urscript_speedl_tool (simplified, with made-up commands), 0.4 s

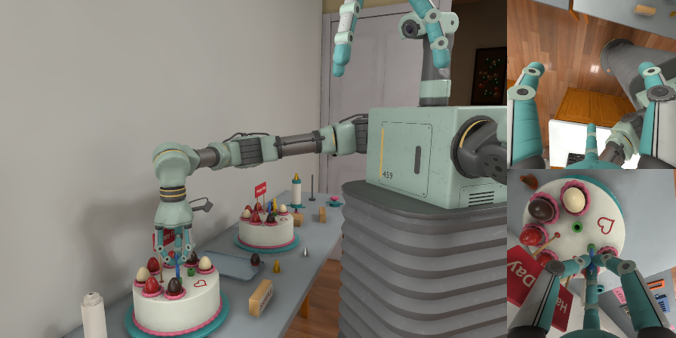R -191 356 752, 0 100 0, 8 0 -100, 4, tips 0 -10 147, 9 5 146, -9 6 147. L 157 -59 453, 0 100 0, -30 0 95, 142, tips 0 82 147, 71 -41 147, -71 -41 147. Base. Camera 522, 0 18 98, 100 2 0

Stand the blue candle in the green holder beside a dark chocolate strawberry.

right: speedl(in_tool([0.002, 0.001, 0.021, 0.00, 0.00, 0.00]), a=5)
right: rq_move(255)
right: set_thumb([-0.003, 0.010, -0.007])
right: set_index([-0.012, -0.007, -0.009])
right: set_middle([0.012, -0.007, -0.010])
left: speedl(in_tool([-0.001, 0.000, 0.000, 0.00, 0.00, 0.00]), a=5)
left: rq_move(0)
left: set_thumb([0.000, 0.000, 0.000])
left: set_index([0.000, 0.000, 0.000])
left: set_middle([0.000, 0.000, 0.000])
set_base([0.000, 0.000, 0.000])
